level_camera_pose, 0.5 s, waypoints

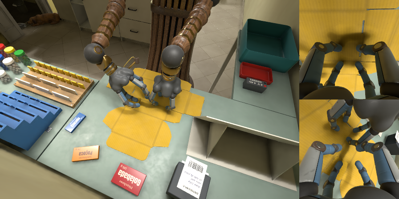R -40 602 434, 65 71 -27, -38 0 -92, 65, tips 0 -42 179, 41 0 178, 0 42 179, -44 -1 179. L 78 641 445, -3 100 1, 92 2 39, 64, tips 0 42 179, 42 0 179, 0 -41 179, -42 0 179. Base. Camera 1463, 1 82 58, 100 -1 0
R490651359565571473462500408065t500500500i500500500m500500500r500500500 L520660361497600501592502539064t500500500i500500500m500500500r500500500 B500500500

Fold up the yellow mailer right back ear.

R484636361559577475461500408065t500501499i502500501r501500500 L520663362494600500592505538068t500502502m500499500r501502500
